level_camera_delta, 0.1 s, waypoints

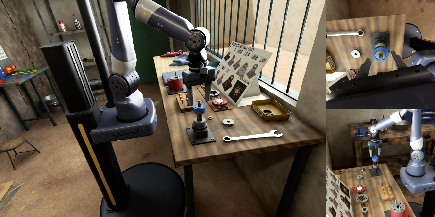R 103 315 607, 0 100 0, -95 0 -31, 61. Base. Camera 491, -6 48 87, 99 12 0

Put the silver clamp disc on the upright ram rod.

R516475507500501500507 B500500500
